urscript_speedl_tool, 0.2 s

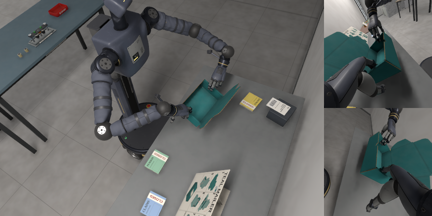R -1 1128 718, -1 100 3, 86 -1 52, 96, tips 15 -12 123, 25 107 124, 6 105 125, -10 41 66, -21 39 59. L 204 1129 934, -19 98 -6, 39 13 91, 44, tips 15 -18 124, 23 -75 126, 6 -79 126, -10 -40 66, -22 -39 59. Base. Camera 1255, -8 82 57, 100 10 0

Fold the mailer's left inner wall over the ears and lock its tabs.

speedl(in_tool([0.003, -0.012, 0.035, -0.06, -0.19, -0.07]), a=5) # right
rq_move(21) # right
set_thumb([0.000, 0.000, 0.000]) # right
set_index([0.000, 0.000, 0.000]) # right
set_middle([0.002, 0.009, -0.002]) # right
set_ring([0.000, 0.000, 0.000]) # right
set_little([0.000, 0.000, 0.000]) # right
speedl(in_tool([0.019, 0.007, 0.035, 0.08, -0.21, -0.03]), a=5) # left
rq_move(180) # left
set_thumb([0.000, -0.042, 0.000]) # left
set_index([0.007, -0.022, 0.001]) # left
set_middle([0.005, -0.074, 0.021]) # left
set_ring([0.000, 0.000, 0.000]) # left
set_little([0.000, 0.000, 0.000]) # left
set_base([0.000, 0.000, 0.00])
